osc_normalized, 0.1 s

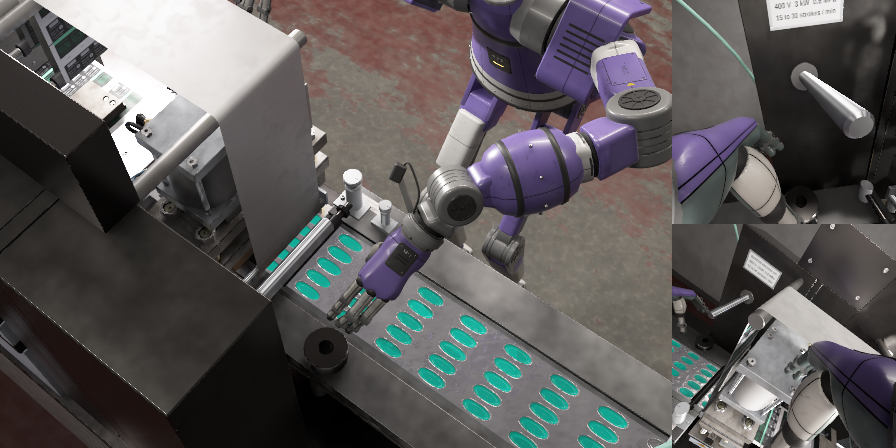R 444 -170 644, 0 0 -100, 100 0 0, 96, tips 15 -12 123, 21 106 124, 4 106 125, -13 107 122. L 669 137 417, 20 -43 -88, -97 -20 -13, 96, tips 15 12 123, 21 -106 124, 4 -106 125, -13 -107 122. Camera 1143 573 1660, -37 -36 -85, -63 78 -6

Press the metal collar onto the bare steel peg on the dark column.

[0.000, 0.000, 0.000, 0.000, 0.000, 0.000, -1.00, 0.000, 0.000, 0.000, 0.000, 0.000, 0.000, 0.000, 0.000, 0.000, 0.000, 0.000, 0.000, 0.084, -0.026, -0.105, -0.070, -0.024, 0.015, -1.00, 0.000, 0.000, 0.000, 0.000, 0.000, 0.000, 0.000, 0.000, 0.000, 0.000, 0.000, 0.000]
